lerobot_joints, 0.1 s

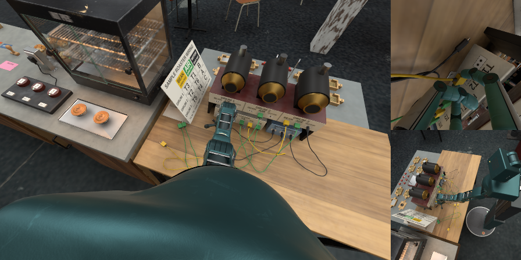R joints -4 35 45 1 -82 6, 641 28 43, 62 -2 -78, 78 -4 62, 30, tips 0 29 107, 18 10 151, -18 10 151. Torso joints 835. Base. Head 19 60. Camera 92 22 852, 47 16 -87, 33 -94 0
{"j1.pos": -3.6, "j2.pos": 34.6, "j3.pos": 45.4, "j4.pos": 0.7, "j5.pos": -81.7, "j6.pos": 5.9, "grip.pos": 21, "thumb_x.pos": 0.0, "thumb_y.pos": 29.2, "thumb_z.pos": 106.7, "index_x.pos": 17.6, "index_y.pos": 10.2, "index_z.pos": 151.2, "middle_x.pos": -18.1, "middle_y.pos": 10.5, "middle_z.pos": 151.4, "t1.pos": 834.5, "forward.pos": 0.0, "left.pos": 0.0, "turn_left.pos": 0.0, "pan.pos": 19.1, "tilt.pos": 60.3}

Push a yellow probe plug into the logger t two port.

{"j1.pos": -3.6, "j2.pos": 35.8, "j3.pos": 43.3, "j4.pos": 0.7, "j5.pos": -80.8, "j6.pos": 5.9, "grip.pos": 10, "thumb_x.pos": 0.0, "thumb_y.pos": 29.2, "thumb_z.pos": 106.2, "index_x.pos": 2.1, "index_y.pos": 1.5, "index_z.pos": 142.5, "middle_x.pos": -2.5, "middle_y.pos": 1.7, "middle_z.pos": 142.7, "t1.pos": 834.5, "forward.pos": 0.1, "left.pos": 0.0, "turn_left.pos": 0.0, "pan.pos": 19.1, "tilt.pos": 60.3}
